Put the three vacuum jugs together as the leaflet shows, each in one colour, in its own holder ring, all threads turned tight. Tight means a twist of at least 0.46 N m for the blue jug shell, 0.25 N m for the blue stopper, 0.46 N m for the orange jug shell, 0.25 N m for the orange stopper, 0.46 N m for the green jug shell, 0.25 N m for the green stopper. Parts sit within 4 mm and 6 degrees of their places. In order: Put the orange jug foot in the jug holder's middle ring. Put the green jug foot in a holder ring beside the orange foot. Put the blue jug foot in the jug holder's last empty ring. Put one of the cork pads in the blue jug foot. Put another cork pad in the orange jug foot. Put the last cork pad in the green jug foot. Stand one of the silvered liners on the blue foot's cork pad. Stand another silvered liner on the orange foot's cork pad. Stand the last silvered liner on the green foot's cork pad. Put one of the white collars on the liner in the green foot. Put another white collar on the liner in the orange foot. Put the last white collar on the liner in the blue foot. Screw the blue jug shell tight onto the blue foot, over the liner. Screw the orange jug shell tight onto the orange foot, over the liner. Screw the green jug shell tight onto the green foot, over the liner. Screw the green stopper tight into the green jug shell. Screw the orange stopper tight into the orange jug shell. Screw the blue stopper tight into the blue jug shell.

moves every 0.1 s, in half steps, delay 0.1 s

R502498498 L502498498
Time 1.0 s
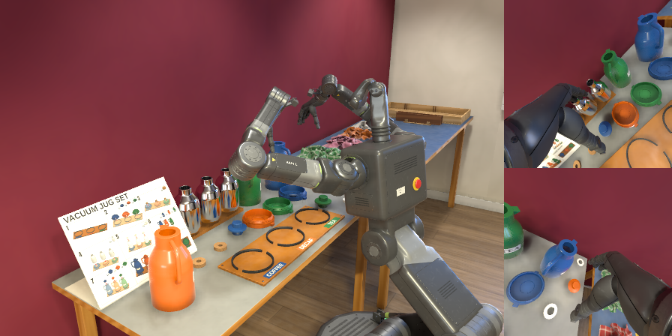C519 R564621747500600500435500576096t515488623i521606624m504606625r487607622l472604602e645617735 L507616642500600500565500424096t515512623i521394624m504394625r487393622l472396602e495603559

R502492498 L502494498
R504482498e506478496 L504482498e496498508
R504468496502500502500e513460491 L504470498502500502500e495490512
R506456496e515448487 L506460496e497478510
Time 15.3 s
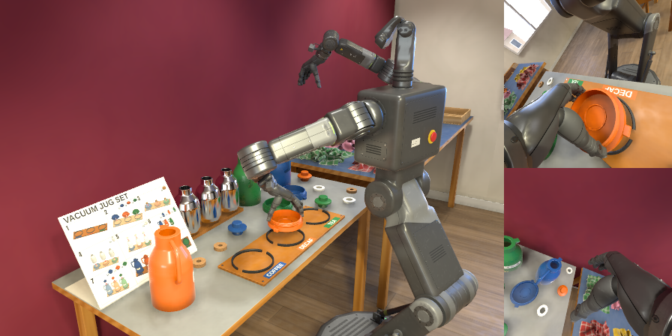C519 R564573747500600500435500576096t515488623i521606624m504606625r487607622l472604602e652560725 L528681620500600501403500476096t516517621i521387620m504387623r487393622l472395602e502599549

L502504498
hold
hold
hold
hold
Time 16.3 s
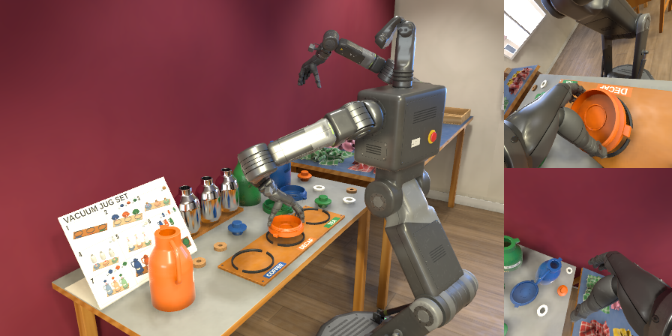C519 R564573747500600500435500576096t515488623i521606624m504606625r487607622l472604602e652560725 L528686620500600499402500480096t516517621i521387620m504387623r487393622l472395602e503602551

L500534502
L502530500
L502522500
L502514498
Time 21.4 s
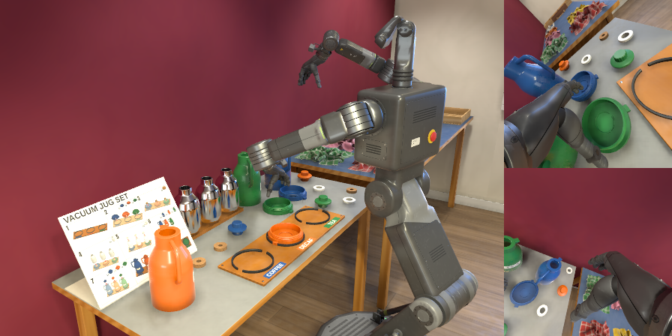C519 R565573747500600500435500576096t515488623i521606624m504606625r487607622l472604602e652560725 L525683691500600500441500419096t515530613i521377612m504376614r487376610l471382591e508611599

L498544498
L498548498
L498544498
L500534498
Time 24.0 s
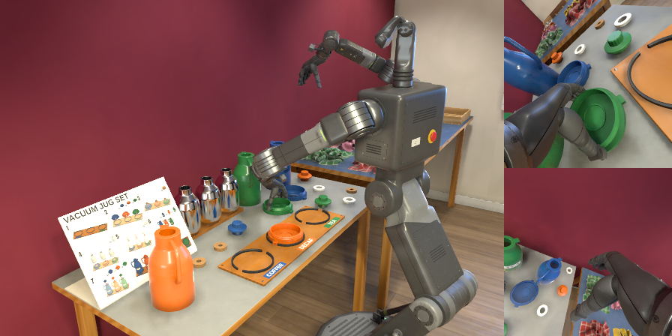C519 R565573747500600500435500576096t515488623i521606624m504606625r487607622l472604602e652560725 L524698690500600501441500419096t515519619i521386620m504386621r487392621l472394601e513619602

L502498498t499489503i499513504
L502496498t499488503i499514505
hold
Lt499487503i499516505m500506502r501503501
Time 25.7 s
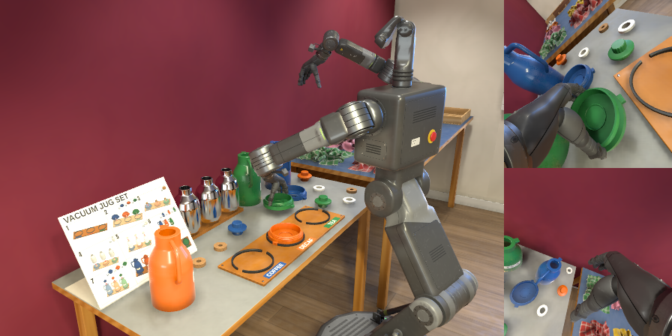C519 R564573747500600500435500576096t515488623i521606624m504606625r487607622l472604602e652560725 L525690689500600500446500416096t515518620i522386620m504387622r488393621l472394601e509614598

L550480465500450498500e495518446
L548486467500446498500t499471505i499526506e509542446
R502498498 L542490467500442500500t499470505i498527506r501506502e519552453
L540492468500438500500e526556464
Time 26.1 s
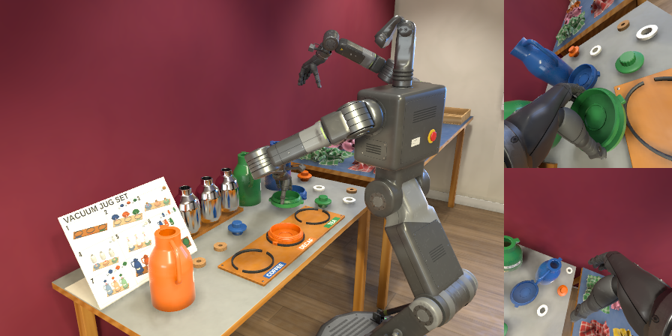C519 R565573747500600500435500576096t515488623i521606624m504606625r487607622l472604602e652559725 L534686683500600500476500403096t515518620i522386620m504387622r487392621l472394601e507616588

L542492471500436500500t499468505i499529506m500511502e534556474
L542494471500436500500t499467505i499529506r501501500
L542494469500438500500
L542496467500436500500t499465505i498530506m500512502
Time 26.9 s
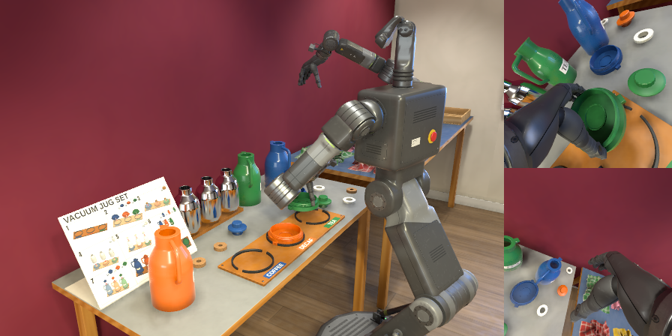C519 R565573747500600500435500576096t515488623i521606624m504606625r487607622l472604602e652560725 L551684670500600501561501420096t515518620i521387620m504388622r488393621l472394601e524639582

L538498470498464500500i499531506r501503501e543528515
L532498476498476500500
L521498483498486500500t498468504i499533507m501513502r501506501
hold
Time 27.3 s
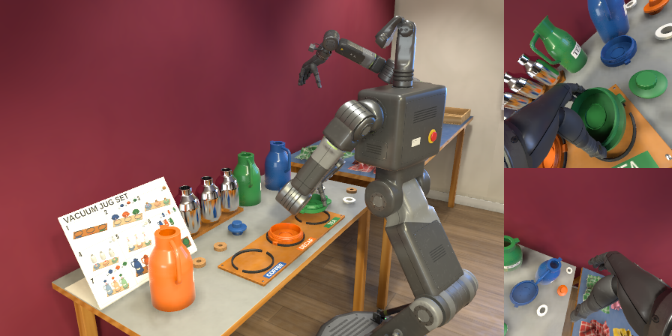C519 R565573747500600500435500576096t515488623i521606624m504606625r487607622l472604602e652560725 L559683664501600501580500440096t515517621i521386620m504387622r487392621l472394601e533645584

hold
Lt498468504r501507502
L502498498500500502500
hold
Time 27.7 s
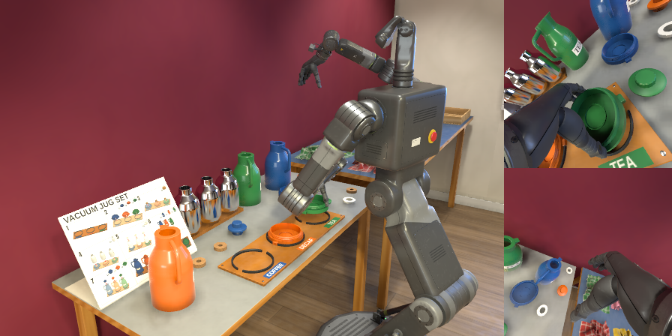C519 R565573747500600500435500576096t515488623i521606624m504606625r487607622l472604602e652560725 L560683663500600500581500442096t515518621i522386620m504387622r487393621l472394601e534646584

L502498498500500500500i498534506r501505501
L500498498
hold
hold
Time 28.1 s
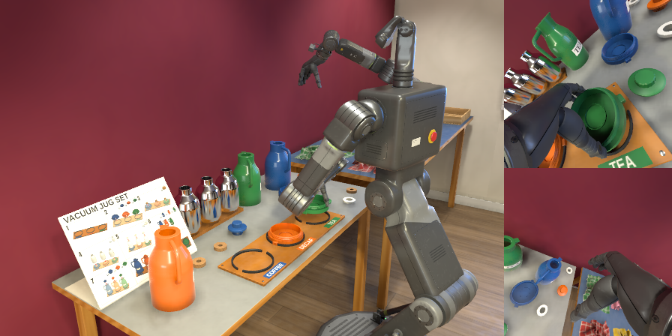C519 R565573747500600500435500576096t515488623i521606624m504606625r487607622l472604602e652560725 L560683664500600500581500442096t515518621i522387620m504387622r488393621l472394601e535646585

Lr501507502
hold
L500498498
Li498534506r501504501
hold
L500498496
hold
Li498535506r501506501
L500504498
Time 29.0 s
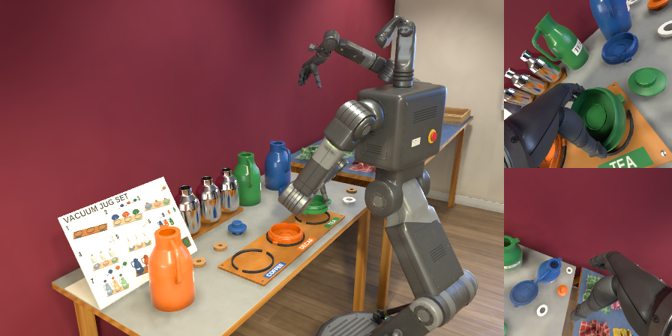C519 R565573747500600500435500576096t515488623i521606624m504606625r487607622l472604602e652560725 L560684663500600500581500442096t515518621i521387620m504387622r488393621l472394601e535646584

L500514498
L498526496498502502500i498536506r501502501
L498534494496504502500
L498534494r501509502
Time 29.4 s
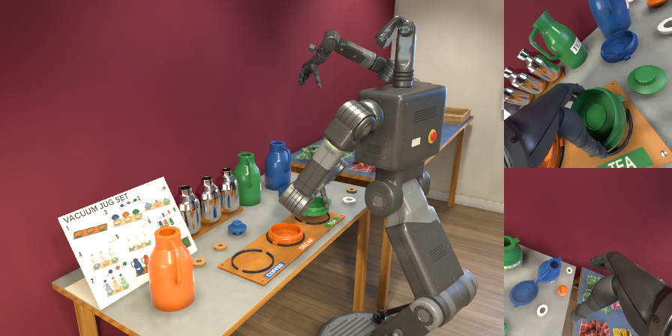C519 R565573747500600500435500576096t515488623i521606624m504606625r487607622l472604602e652560725 L560687663500600499581500441096t515518621i521387620m504387622r487393621l472394601e535646584

L500532496r501507502
L500524498
L500518498r501503501
L500510498r501505501
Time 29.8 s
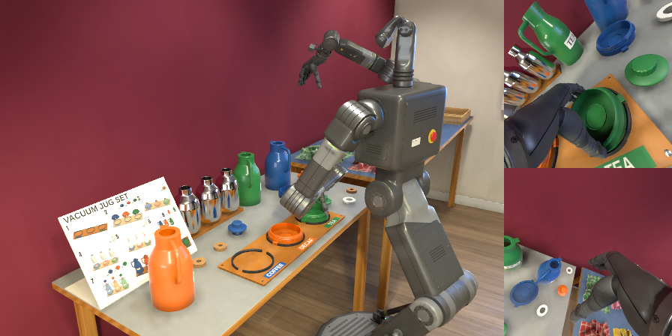C519 R565573747500600500435500576096t515488623i521606624m504606625r487607622l472604602e652560725 L559694663499600498580499440096t515518621i521387620m504388622r487393622l472394601e536647582

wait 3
Lt499484504i499518506m501506502r501503501
L500504498500500502500t500499500i500500501m500500501r500500501
Lt500501499i500499499m500499499r500499499l500499499e496496504
Lt500501499i500499499m500498499r500498499l500498499
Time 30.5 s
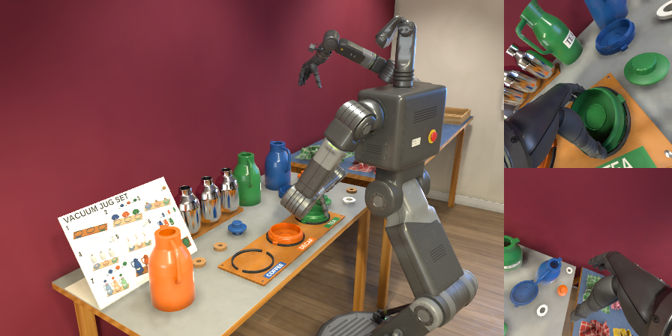C519 R565573747500600500435500576096t515488623i521606624m504606625r487607622l472604602e652560725 L559695663499600498580499440096t515519620i521385620m504387622r487392621l472394601e536647582

L500502498t500502499i500499499m500498498r500498498l500496497
Lt500502499i500498498m500497498r500497498l499494496
Lt500507495i500493493m500491493r500492495l500489492
Lt501510493i500492493m500489492r500488492
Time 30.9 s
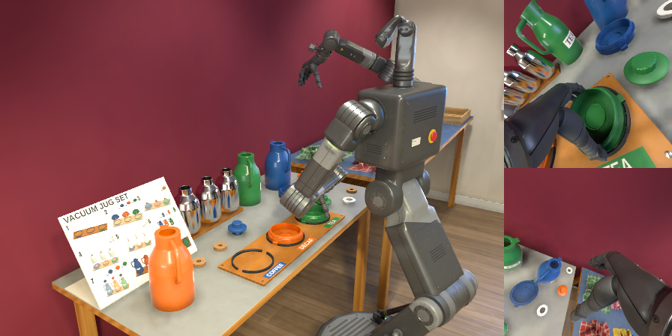C519 R565573747500600500435500576096t515488623i521606624m504606625r487607622l472604602e652559725 L559695663499600498580500440096t515521619i522383618m504384620r487390620l472392600e536647583

Lt500506495i500495496m500494495r500491494
Li499500501m501500500r500494496l499496496
Lm500502502l499496496
Lm500502502
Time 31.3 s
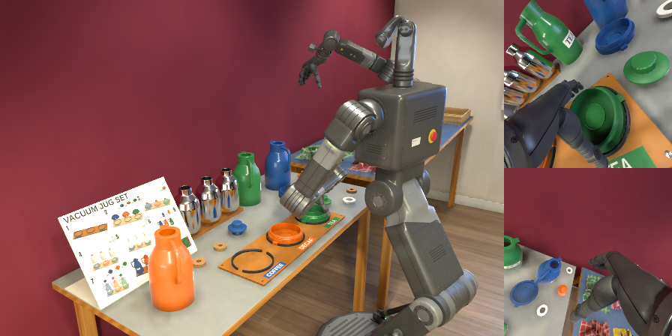C519 R565573747500600500435500576096t515488623i521606624m504606625r487607622l472604602e652559725 L559695663499600498580500440096t515530613i521377612m504376613r487379612l472385594e536647583

Lt500499501
hold
hold
L500484498
L500468498500502500500
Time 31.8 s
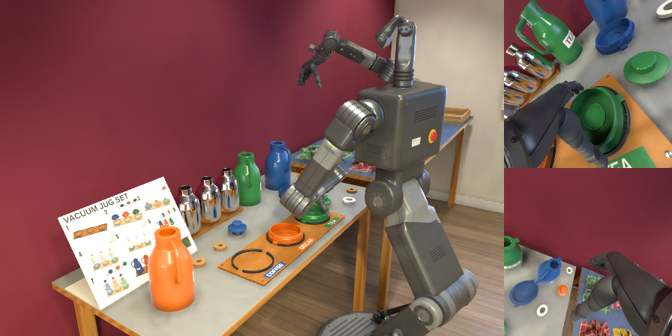C519 R565573747500600500435500576096t515488623i521606624m504606625r487607622l472604602e652559725 L559695663499600498580500440096t515528614i521378614m504378615r487377612l472383592e536647583

L500452498500512500500
L500444496502524498500
L498450498502540498500
L498462498502550498500e443462480
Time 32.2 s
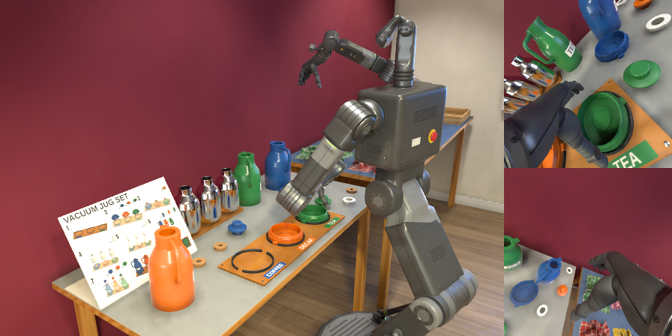C519 R565573747500600500435500576096t515488623i521606624m504606625r487607622l472604602e652559725 L559686663499600499572500431096t515528614i521378614m504378615r487377612l472383592e533645582

L500474496502544498500e451466483
L500480496502530498500e467474486
L502488498502516498500
hold
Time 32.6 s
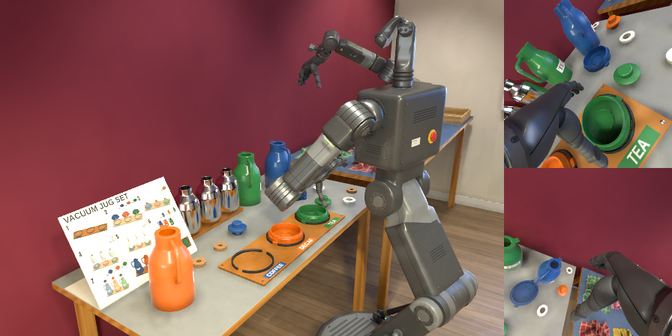C519 R564573747500600500435500576096t515488623i521606624m504606625r487607622l472604602e652560725 L559681663500600500551500414096t515528614i521378614m504378615r487377612l472383592e523638579

L502498498500500500500
hold
hold
B502497504
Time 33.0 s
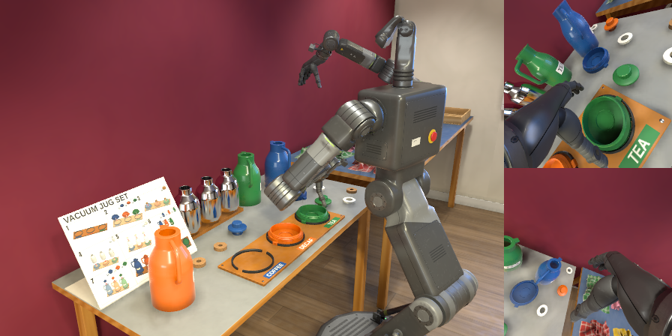C519 R565573747500600500435500576096t515488623i521606624m504606625r487607622l472604602e652560725 L559680663500600500550500413096t515528614i521378614m504378615r487377612l472383592e523637579

B507486515
B514473529
B521461542
B525454549
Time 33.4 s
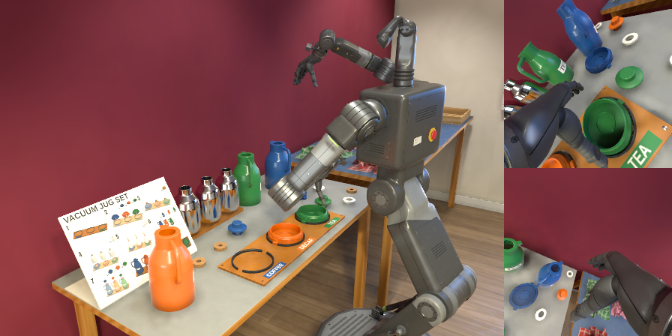C519 R559572750500600501430499572096t515488623i521606624m504606625r487607622l472604602e649560732 L559680665500600501556501417096t515528614i521378614m504378615r487377612l472383592e527638580

B527452551
B525456548
B520464540
B513476527
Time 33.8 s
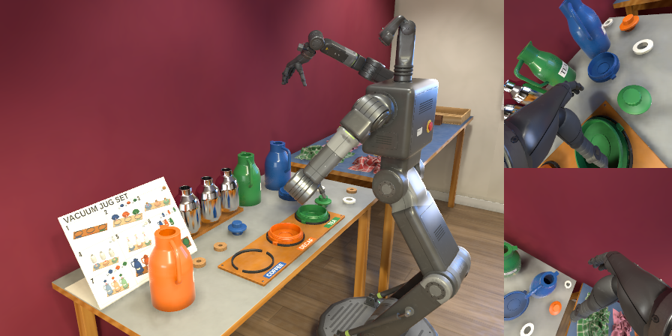C519 R546574765500600499421500561096t515488623i521606624m504606625r487607622l472604602e637560757 L559680680500600500567500426096t515528614i521378614m504378615r487377612l472383592e539637588

B506490513
hold
hold
hold
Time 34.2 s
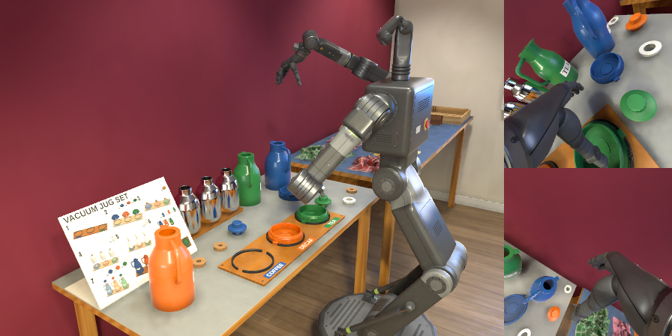C519 R542573763500600500418500558096t515488623i521606624m504606625r487607622l472604602e631559764 L558680680500600500570500429096t515528614i521378614m504378615r487377612l472383592e543637590

hold
hold
hold
hold
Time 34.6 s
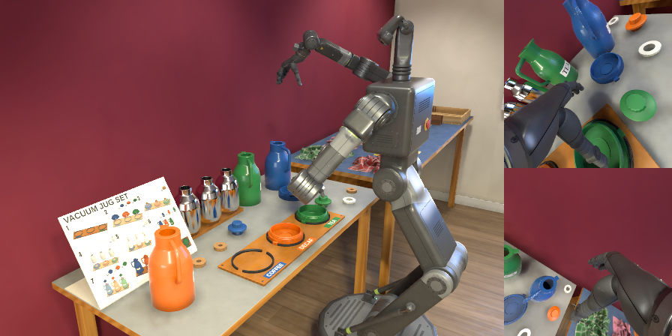C519 R542574765500600500419500558096t515488623i521606624m504606625r487607622l472604602e632560764 L558680681500600500570500428096t515528614i521378614m504378615r487377612l472383592e543637590

hold
hold
hold
L497498514500496500500t500502499i500499499m500498499r500498498l499497497
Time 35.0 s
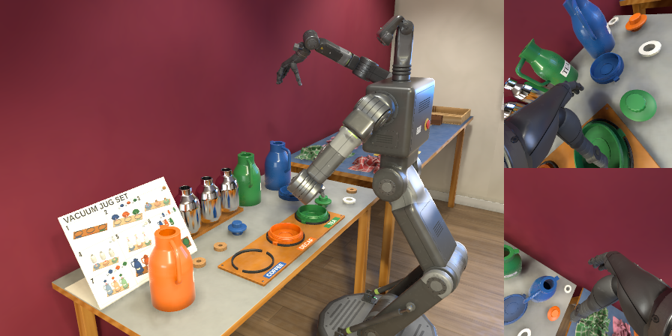C519 R542573764500600500418500558096t515488623i521606624m504606625r487607622l472604602e632560764 L558680681500600500570500428096t515528614i521378614m504378615r487377612l472383592e543637591

L492500530500490500500
L487500553500480500500
L482500571500468500500
L476500591500452500500t500500499
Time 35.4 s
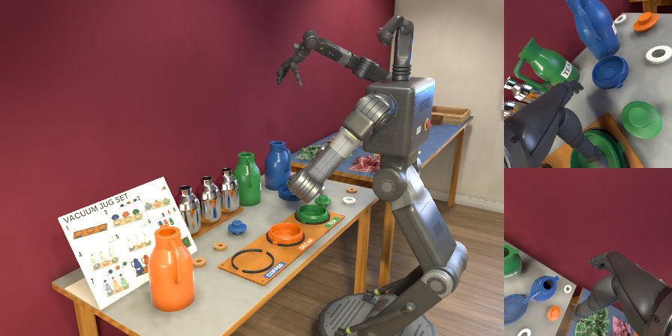C519 R542573764500600500418500558096t515488623i521606624m504606625r487607622l472604602e632559764 L556681689500600500577500436096t515530613i521377613m504376614r487376610l471381590e544639597

L471500604500440502500e548510633
L469500610500434502500e553496644
L471498608502436502500e557480644
L476500599502444500500e542460631
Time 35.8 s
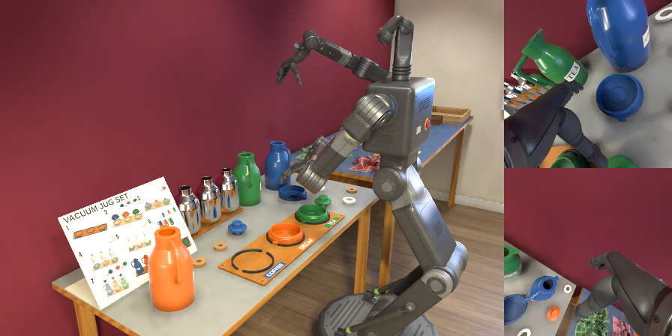C519 R542573765500600500419500558096t515488623i521606624m504606625r487607622l472604602e632559764 L549682710501600500596499473096t515530612i521377613m504376614r487376610l471381590e554642623

L477498583500458502500e523442614
L480498559500472502500e511444583
L488498539502484502500e505458554
L495498518e500476526
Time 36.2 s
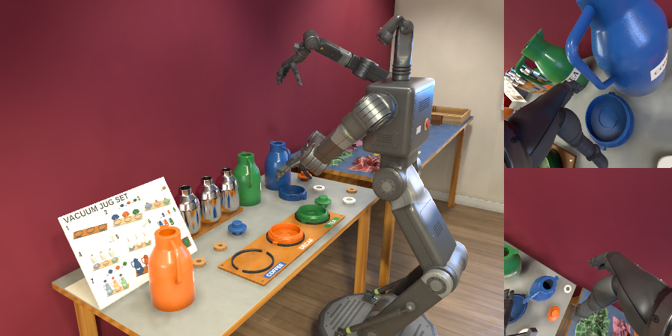C519 R542573765500600500419500558096t515488623i521606624m504606625r487607622l472604602e632559764 L545682726500600499600500500096t515530612i521377613m504376614r487375610l471381590e560632646

L498496504
hold
hold
hold
L500512498e500496504
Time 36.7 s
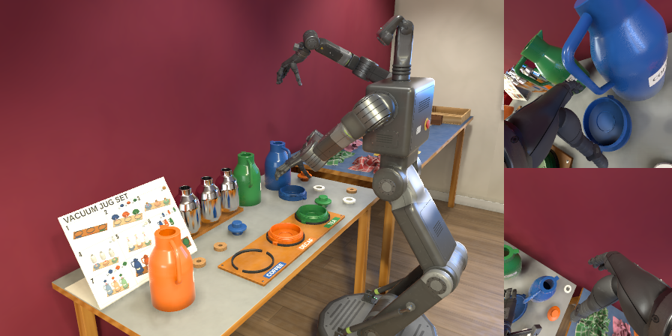C519 R542573764500600500418500558096t515488623i521606624m504606625r487607622l472604602e632559764 L544682728500600500600500502096t515530612i521377613m504376614r487375610l471381590e560629649

L500526498e498492506
L500540498e500492508
R500498496 L502546498e503494510
L502548498e505494510
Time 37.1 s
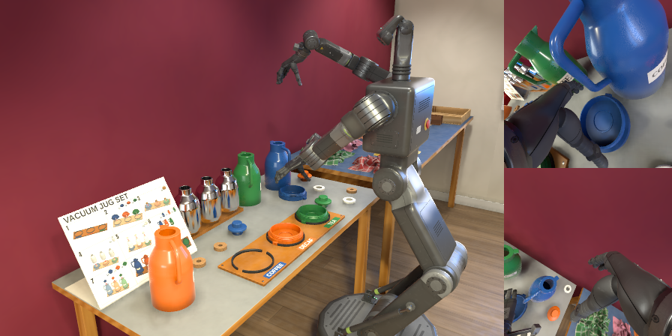C519 R542573765500600500419500558096t515488623i521606624m504606625r487607622l472604602e632559764 L544687728500600500600500502096t515530612i521377613m504376614r487375610l471381590e559628650

L500542498e507492512
L498532498e509496509
L500524498
L502512496
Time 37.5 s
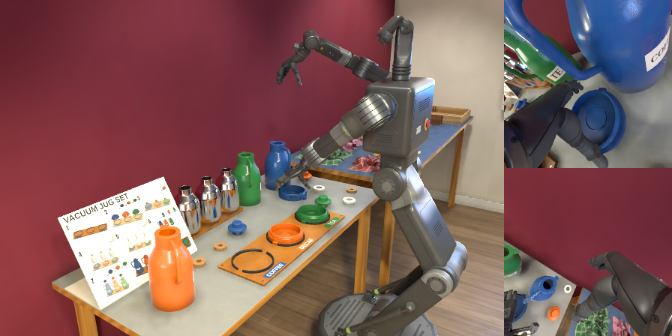C519 R542573765500600500418500558096t515488623i521606624m504606625r487607622l472604602e632559764 L544696728500600500600500502096t515530612i521377613m504376614r487375610l471381590e561627652

L500502496
hold
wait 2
Lt500497502i500506504m500506504r500505504l501505505
hold
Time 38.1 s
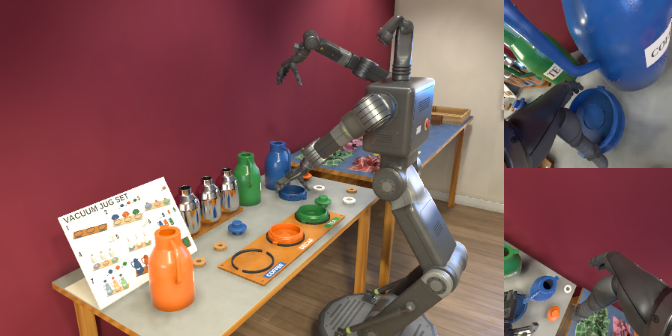C519 R542573764500600500418500558096t515488623i521606624m504606625r487607622l472604602e632559764 L544698728500600500600500501096t515530612i521377613m504376614r487375610l471381590e562627652

Lt500497502i500506504m500506504r500505504l500505505
Li500505503m500505503r500505504l500505504
Lt500498501i500504503m500505503r500505503l500505504
Lt500497502i500504503m500505503r500505503l500504503
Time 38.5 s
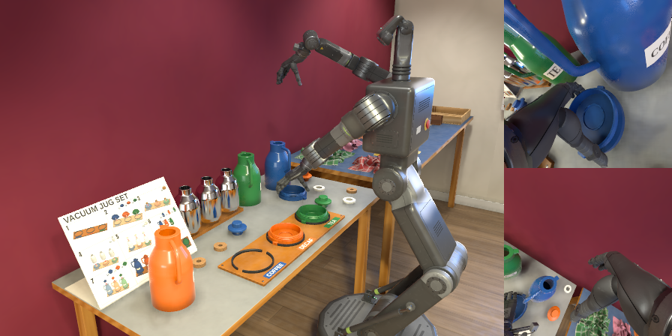C519 R542573764500600500418500558096t515488623i521606624m504606625r487607622l472604602e632559764 L544698728500600500600500502096t515526615i521384618m504383619r487381615l472387596e562627652

L502498498t500496503i500499499m500505503r500506503l500504503
Lt500496503m500505503l500506504
Lt500496502m500506503r500504503l500506504
Lt500501499m500507503r500504502l500505503
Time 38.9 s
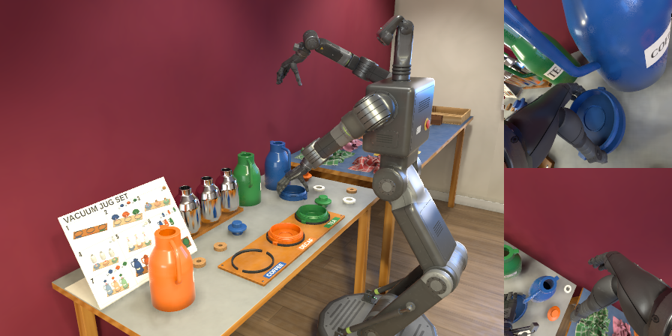C519 R542573764500600500418500558096t515488623i521606624m504606625r487607622l472604602e632559764 L544698728499600500600501501096t515523617i521385618m504385621r487389619l472393601e562627652

Li500499499m500508503r500504502
Li500499499r500505501l500503502
Li500498500m500508503l500501500
Li500498499r500505501
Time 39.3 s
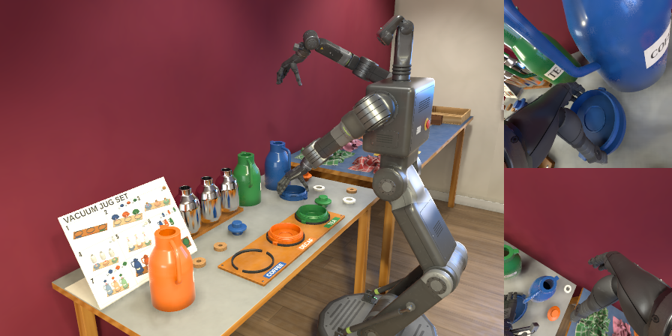C519 R542573764500600500419500558096t515488623i521606624m504606625r487607622l472604602e632559764 L544698728499600500600501501096t515524616i521384617m504387623r487393621l472399604e562627653

Li500498499m500508502r500506501l500504502
Lr500501500l500506503
Lm500508502
Ll500504502
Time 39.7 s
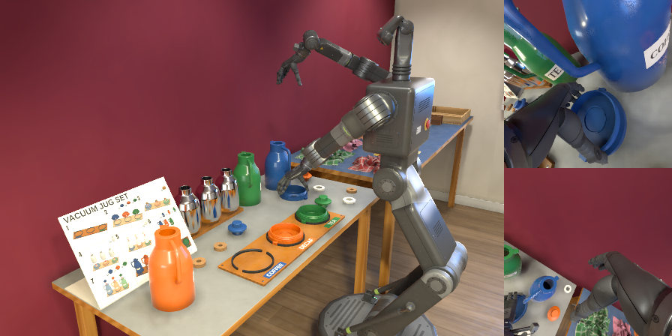C519 R542573764500600500418500558096t515488623i521606624m504606625r487607622l472604602e632559764 L544698728498600500600502501096t516524616i521381616m504389624r487396621l472404607e562627653

Ll500504501
Ll500504501
Ll500505500
Lt499493503i500504502m501505501r500496500l499482492
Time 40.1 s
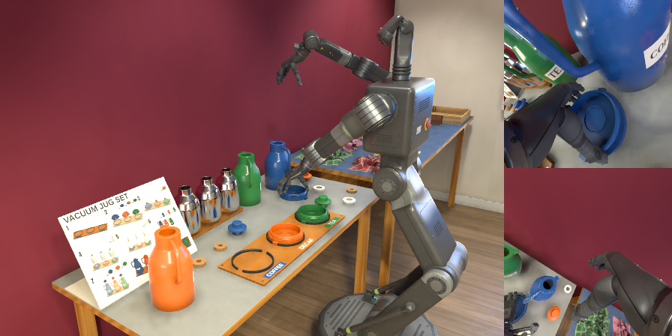C519 R542573764500600500418500558096t515488623i521606624m504606625r487607622l472604602e632559764 L544698728498600500600502501096t516524616i521381616m503389624r487396621l473412610e562627653

Lt500477508i500512505m501509502
Lt501461509i500519507m501514502
Lt501459506i500519505m500517502r501504501
Li499519505m500520502
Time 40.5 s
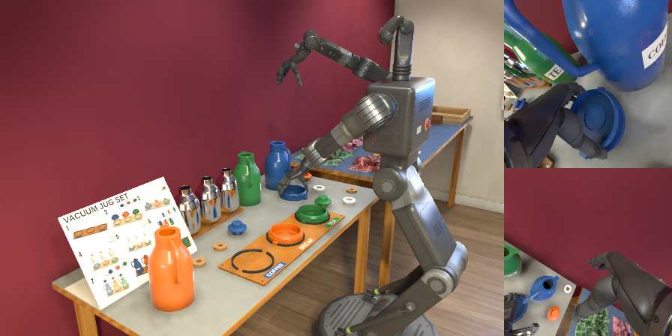C519 R543573764500600500419500558096t515488623i521606624m504606625r487607622l472604602e632559764 L545697728499600500600501501096t516518620i521386619m504387623r487391621l472395602e562627653

Lt500463504m501521502r501506501
L496504496500498500500i499521506m501522503r501507502
Lt498464504r501509502
hold
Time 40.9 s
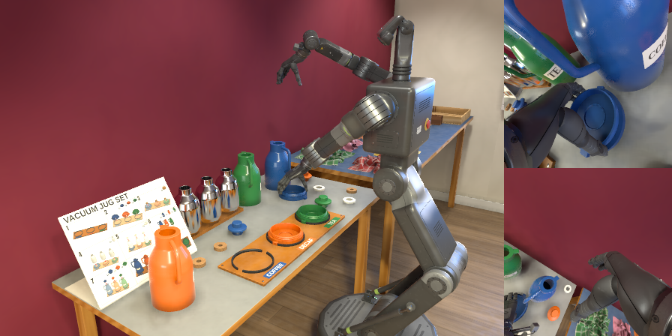C519 R542573764500600500418500558096t515488623i521606624m504606625r487607622l472604602e632559764 L545697728501600500600499501096t518516621i521385618m503386623r487391621l472394601e561627652

L496502494
Lt497464504r501508502
L498500496
hold
L498498496t496465504i499520505
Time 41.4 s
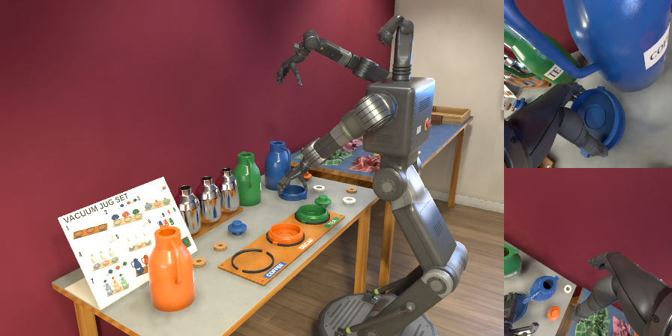C519 R542573764500600500418500558096t515488623i521606624m504606625r487607622l472604602e632559764 L545697728500600500600500502096t518517621i521386618m503387623r487392621l472394601e561627652

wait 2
Lt495465503
hold
Lt494466503r502508502
hold
L500496498t493467504m502522503
L500484498
L500470496
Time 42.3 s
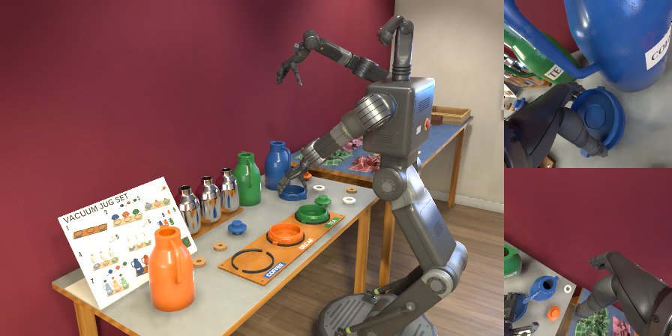C519 R542573764500600500418500558096t515488623i521606624m504606625r487607622l472604602e632559764 L545697728501600500600499502096t517517621i521386618m504387623r487392621l472394601e561627652

L493454484e459482487
L482448465e440478472
L468454436e427488445
L455466411t498467504r501509502e425500421
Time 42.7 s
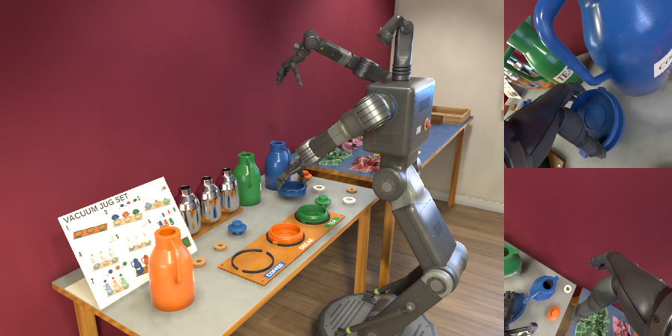C519 R542573765500600500418500558096t515488623i521606624m504606625r487607622l472604602e632559764 L543689725500600500600500502096t514518621i522387619m504387623r488392621l472394601e553625649

L448478399e428504407
L446482394e436500402
L446486394e444496400
L446488396e450490399
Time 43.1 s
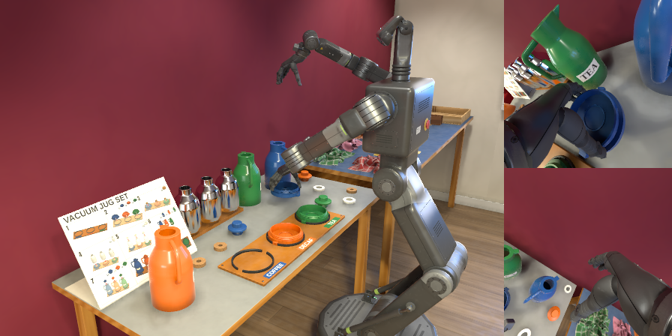C519 R542573764500600500418500558096t515488623i521606624m504606625r487607622l472604602e632560764 L533684706500600501600500502096t515517621i522387619m504387623r487392621l472394601e539625630

L446490394t499468504i497520505m501522503e456486397
L446490396e464482398
L446490394e470476396
L448490395e477472394
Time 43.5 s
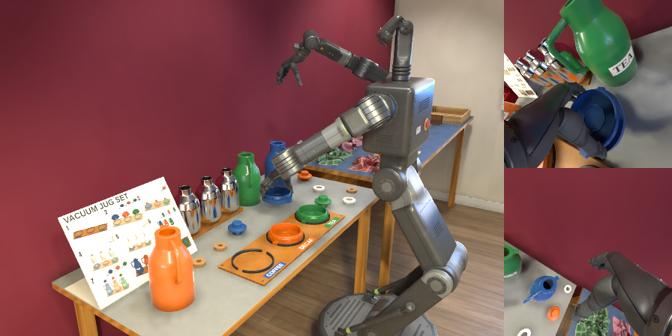C519 R542573764500600500418500558096t515488623i521606624m504606625r487607622l472604602e632560764 L522682685500600501600500502096t516518621i521387619m504387623r487392621l472394601e530622609

L448488395e485468395
L450488397500496500500e492468399
L450488395498482500500t497469504e498470410
L452490395498468500500e503474424
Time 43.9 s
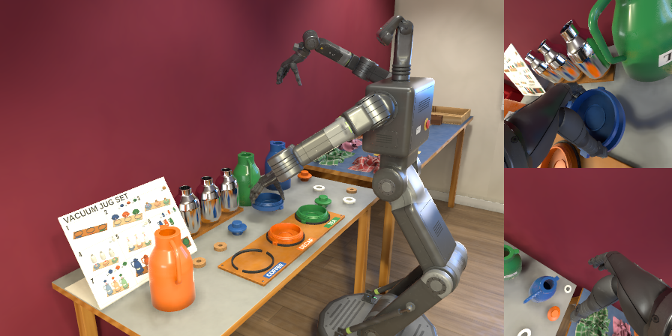C519 R542573764500600500418500558096t515488623i521606624m504606625r487607622l472604602e632559764 L511680663500600501600500503096t517518621i521387619m504387623r487393621l472394601e526616587

L453488393500454500500e506476436
L455488393500446500500e509480444
L459490393498440500500e509482452
L463490393498434500500e509482458
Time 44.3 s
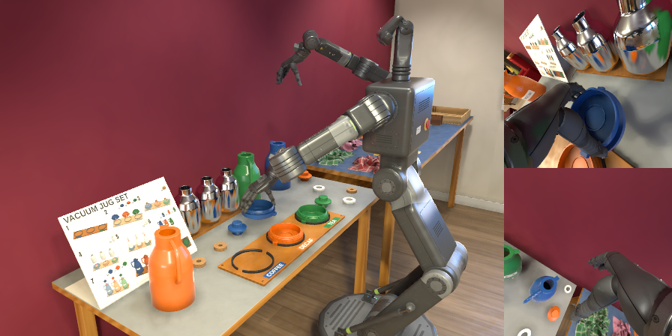C519 R542573764500600500418500558096t515488623i521606624m504606625r487607622l472604602e632559764 L501678641500600501595500532096t517518621i521387619m504387623r487393621l472394601e527611572

L467490394500432500500
L470488396500432500500
L474488396498432500500
L481488395498432500500
